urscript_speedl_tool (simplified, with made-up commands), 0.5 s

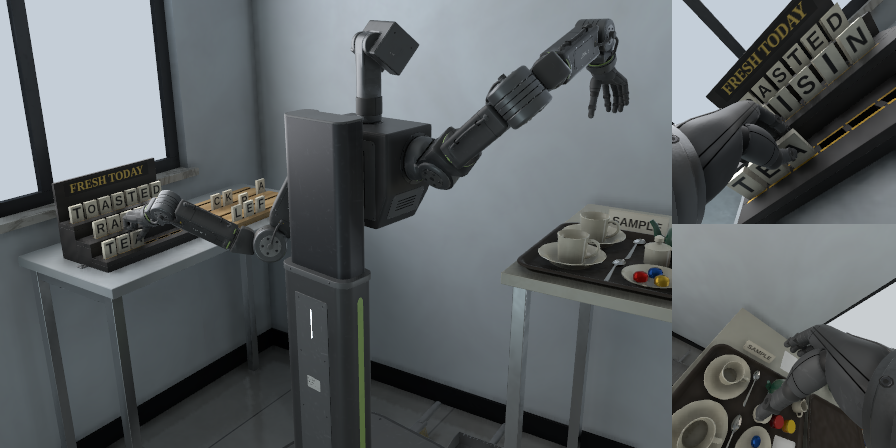R 602 293 1631, 0 100 0, 71 0 71, 81, tips 13 -10 103, 18 89 104, 3 90 105, -11 90 102, -24 88 86. L -589 666 1919, -34 90 28, 73 44 -53, 7, tips 13 -29 104, 21 -49 106, 6 -49 105, -9 -36 47, -18 -35 43. Base. Camera 713, -1 32 95, 100 3 0

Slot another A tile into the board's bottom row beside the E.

right: speedl(in_tool([0.000, 0.000, 0.000, 0.00, 0.00, 0.00]), a=5)
right: rq_move(0)
right: set_thumb([0.000, 0.000, 0.000])
right: set_index([0.000, 0.000, 0.000])
right: set_middle([0.000, 0.000, 0.000])
right: set_ring([0.000, 0.000, 0.000])
right: set_little([0.000, 0.000, 0.000])
left: speedl(in_tool([0.013, -0.008, -0.016, 0.00, 0.00, 0.00]), a=5)
left: rq_move(188)
left: set_thumb([-0.001, 0.019, 0.001])
left: set_index([0.000, -0.019, 0.001])
left: set_middle([0.000, -0.016, 0.002])
left: set_ring([0.001, 0.001, 0.006])
left: set_little([-0.001, -0.001, 0.003])
set_base([0.000, 0.000, 0.000])
